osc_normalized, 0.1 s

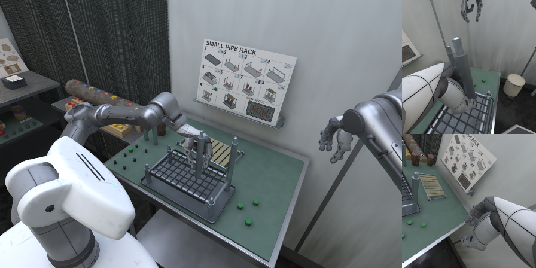R 607 -333 337, -1 0 -100, 88 47 -1, 35, tips 14 25 134, 26 77 136, 6 76 135, -11 43 71. L 483 17 194, -36 -31 -88, -65 76 0, 14, tips 16 -32 134, 26 -63 136, 6 -62 135, -12 -46 60. Base. Camera -1 -262 745, 69 40 -60, 52 -85 4

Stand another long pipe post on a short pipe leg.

[0.000, -0.002, 0.000, 0.000, 0.000, 0.000, 0.33, 0.000, 0.000, 0.000, 0.000, 0.000, 0.000, 0.000, 0.000, 0.000, 0.000, 0.000, 0.000, -0.056, -0.115, -0.006, -0.005, 0.002, -0.077, 0.99, 0.000, 0.000, 0.000, 0.000, 0.000, 0.000, 0.000, 0.000, 0.000, 0.000, 0.000, 0.000, 0.000, 0.000, 0.000]
